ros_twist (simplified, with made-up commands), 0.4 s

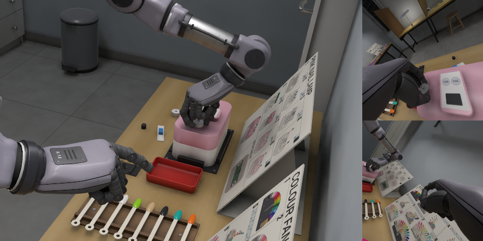R 329 -200 293, 35 33 -88, 64 60 48, 0, tips 32 78 95, 26 110 122, 5 41 64, -11 37 59, -27 36 54. L 330 324 118, -1 0 -100, 88 48 -1, 23, tips 14 -27 124, 22 -65 126, 5 -65 126, -11 -40 66, -27 -37 60. Base. Camera 537 -690 759, -20 82 -53, 95 30 10

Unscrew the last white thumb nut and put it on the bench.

right_twist: {linear: {x: 0.000, y: 0.000, z: 0.000}, angular: {x: 0.00, y: 0.00, z: 0.00}}
right_gripper: {position: 0.000}
right_thumb: {thumb_x: 0.000, thumb_y: 0.000, thumb_z: 0.000}
right_index: {index_x: 0.000, index_y: 0.000, index_z: 0.000}
right_middle: {middle_x: 0.000, middle_y: 0.000, middle_z: 0.000}
right_ring: {ring_x: 0.000, ring_y: 0.000, ring_z: 0.000}
right_little: {little_x: 0.000, little_y: 0.000, little_z: 0.000}
left_twist: {linear: {x: -0.002, y: 0.002, z: 0.001}, angular: {x: 0.02, y: -0.01, z: 1.20}}
left_gripper: {position: 0.004}
left_thumb: {thumb_x: 0.007, thumb_y: -0.071, thumb_z: -0.028}
left_index: {index_x: -0.003, index_y: 0.033, index_z: -0.012}
left_middle: {middle_x: 0.000, middle_y: 0.033, middle_z: -0.015}
left_ring: {ring_x: 0.000, ring_y: 0.000, ring_z: -0.011}
left_little: {little_x: 0.000, little_y: 0.000, little_z: -0.010}
cmd_vel: {linear: {x: 0.000, y: 0.000}, angular: {z: 0.000}}
